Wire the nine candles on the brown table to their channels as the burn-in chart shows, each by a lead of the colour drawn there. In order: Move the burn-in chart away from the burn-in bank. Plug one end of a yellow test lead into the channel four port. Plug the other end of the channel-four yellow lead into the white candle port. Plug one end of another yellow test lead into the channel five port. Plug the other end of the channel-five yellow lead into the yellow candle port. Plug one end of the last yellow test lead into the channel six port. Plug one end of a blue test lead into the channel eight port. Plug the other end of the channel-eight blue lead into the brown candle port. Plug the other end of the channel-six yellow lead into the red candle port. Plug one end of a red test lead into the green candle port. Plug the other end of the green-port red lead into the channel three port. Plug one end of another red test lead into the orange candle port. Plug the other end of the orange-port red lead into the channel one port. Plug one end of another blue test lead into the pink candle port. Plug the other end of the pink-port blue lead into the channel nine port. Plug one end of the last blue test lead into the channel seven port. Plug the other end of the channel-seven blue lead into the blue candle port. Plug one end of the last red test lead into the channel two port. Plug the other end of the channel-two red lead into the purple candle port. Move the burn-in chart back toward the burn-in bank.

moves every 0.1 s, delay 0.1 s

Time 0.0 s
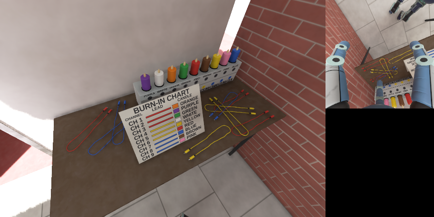C551 R632579279499600500414500551142t500418647i571541647m429541647e567509222 E530551

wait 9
R499499501t500501500i499500500m501500500
R492495506t500512500i490494500m510494500
R484492513501501499500
R473494522500502500500t500510499i491495499m509495499
R463498530499503501500t500507499i491495499m509495499
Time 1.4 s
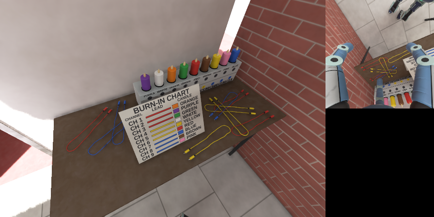C551 R629577281500600500414500552127t500428647i562536647m438536647e566509222 E530551

R458501535498504502500t500506500i490495500m510495500
R455504537497504503500t500505500i490494500m510494500
R453508539496504503500t500506500i489494500m511494500
R453509539495505502500t500507500i490494500m510494500
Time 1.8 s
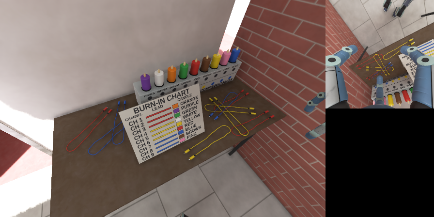C551 R612577295498600496417501556105t500436647i551530647m449530647e565510225 E530551

R454511538496505501500t500508500i490494499m510494499
R453512537496505501500t500509500i490494495m510494495
R453513538496506501500t500509500i490494491m510494491
R454514538496506500500t500509500i488493488m512493488
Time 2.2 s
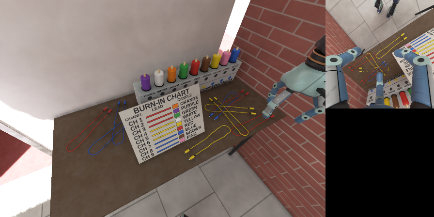C551 R591582312497599489422505562078t500446646i538522645m462522645e564513237 E530551

R454516538497507498500t500512495i490494491m510494491
R454516537498508497500t500512491i491495495m509495495
R454517537499508497500t500512488i493496498m507496498
R455518536499509497500t500512491
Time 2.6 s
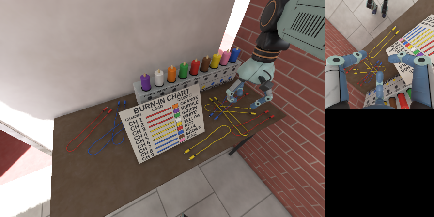C551 R571588328499599484429511569048t500461642i525514633m475514633e561521252 E530551

R455519536500509497500t500509495
R455519536501510497500t500506498
R456520536502511497500t500504499
R457521535503511497500t500497502i494497497m506497497
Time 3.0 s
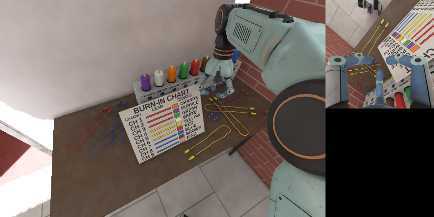C551 R552595343503598483440515578033t500473633i520512632m480512632e553533267 E530551

R461521532504510497500t500494501i500500501m500500501
R466519527504509498500t500502500i501501501m499501501
R475515520504507499500t500505499
R484511514503504499500
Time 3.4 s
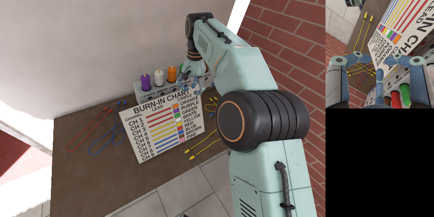C551 R537603356505599485452515586032t500470634i518511632m482511632e543549280 E530551

R492505507502501500500i501500500m499500500
hold
hold
hold
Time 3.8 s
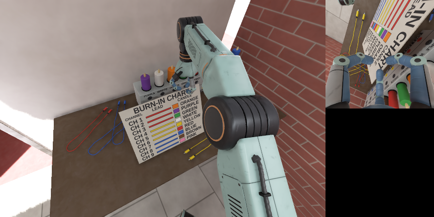C551 R530607361505599489456513589031t500476633i520512633m480512633e540554283 E530551

R500500500
B497504500
B492511500
B487519500
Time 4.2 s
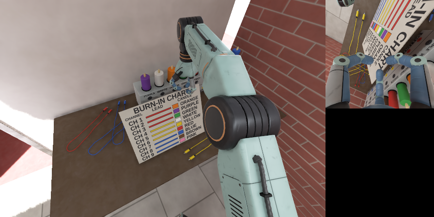C551 R530607361505599489456512589031t500476633i520512633m480512633e539554282 E530551

B482526500
B479530500
B477532500
B478531500
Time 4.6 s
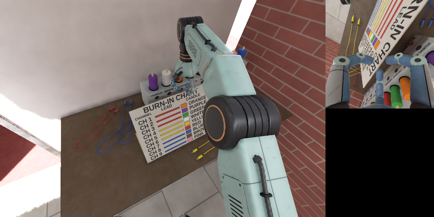C551 R530607361505599489456512589031t500476633i520512633m480512633e540554283 E530551

B480528500
B483524500
B488518500
B493510500
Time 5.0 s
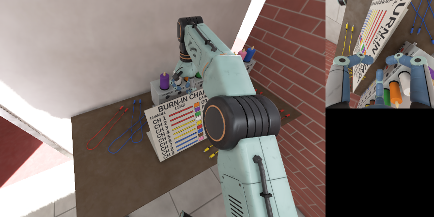C551 R530607361505599489456512589031t500476633i520512633m480512633e541554283 E530551

hold
hold
hold
hold
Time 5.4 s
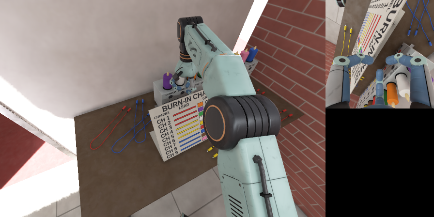C551 R530607361505599489456512589031t500476633i520512633m480512633e540554283 E530551

hold
hold
hold
R500506500
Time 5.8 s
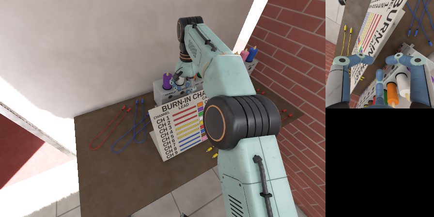C551 R530607361505599489456512589031t500476633i520512633m480512633e540554283 E530551

R499512499
R499514499
R499514499
R501514497
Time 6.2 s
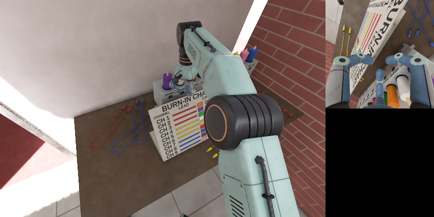C551 R530611361505599489456512589031t500476633i520512633m480512633e540553282 E530551

R503513494
R504516493
R503519494
R502519495t500492509
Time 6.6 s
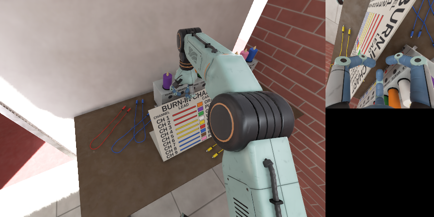C551 R531615359505599489456512589027t500482627i520512633m480512633e541549280 E530551

R502518497t500489513
Rt500487515
Rt500482519
hold
